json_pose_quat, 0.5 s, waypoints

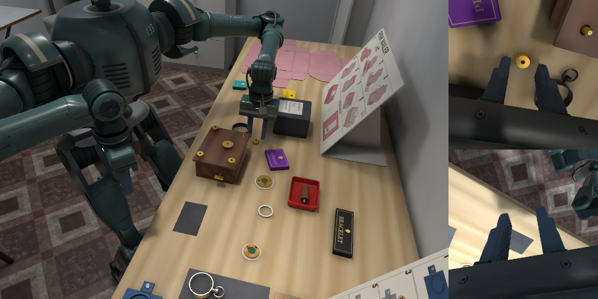R 321 -215 133, 0 0 -100, -94 33 0, 31. L 366 232 38, 0 -1 -100, -91 -42 1, 31. Base. Camera 804 -472 646, -48 60 -63, 77 64 2
{"right": {"position": [0.321, -0.215, 0.133], "rotation": [0.001, 0.578, -0.816, -0.001], "gripper": 0.031}, "left": {"position": [0.366, 0.232, 0.038], "rotation": [0.003, 0.844, -0.536, -0.001], "gripper": 0.031}, "base": [0.000, 0.000, 0.000]}

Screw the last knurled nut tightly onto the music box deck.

{"left": {"position": [0.365, 0.234, 0.012], "rotation": [0.004, 0.857, -0.515, -0.001]}}
